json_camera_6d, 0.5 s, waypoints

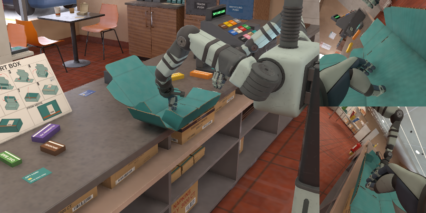R 283 -93 1769, -26 96 12, -69 -9 -72, 0, tips 13 34 105, 18 45 106, 3 47 105, -11 44 103. L 58 18 1722, 1 92 39, -30 38 -88, 50, tips 12 -8 104, 18 -70 105, 3 -71 105, -10 -71 102. Base. Camera 1654, -2 -92 -39
{"right": {"position": [0.283, -0.093, 1.769], "rotation": [0.678, 0.272, -0.683, -0.687, -0.094, -0.720], "gripper": 0.000, "thumb": [0.013, 0.034, 0.105], "index": [0.018, 0.045, 0.106], "middle": [0.003, 0.047, 0.105], "ring": [-0.011, 0.044, 0.103]}, "left": {"position": [0.058, 0.018, 1.722], "rotation": [0.955, 0.108, -0.277, -0.297, 0.378, -0.877], "gripper": 0.050, "thumb": [0.012, -0.008, 0.104], "index": [0.018, -0.070, 0.105], "middle": [0.003, -0.071, 0.105], "ring": [-0.010, -0.071, 0.102]}, "base": [0.000, 0.000, 0.000]}

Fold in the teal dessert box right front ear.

{"right": {"position": [0.328, -0.065, 1.769], "rotation": [0.701, 0.260, -0.664, -0.646, -0.163, -0.746], "gripper": 0.000, "thumb": [0.014, 0.049, 0.100], "index": [0.017, 0.035, 0.103], "middle": [0.003, 0.040, 0.103], "ring": [-0.011, 0.043, 0.103]}, "left": {"position": [0.058, 0.025, 1.724], "rotation": [0.955, 0.109, -0.276, -0.296, 0.381, -0.876], "gripper": 0.050, "thumb": [0.013, -0.008, 0.104], "index": [0.018, -0.070, 0.105], "middle": [0.003, -0.071, 0.105], "ring": [-0.010, -0.071, 0.102]}, "base": [0.000, 0.000, 0.000]}
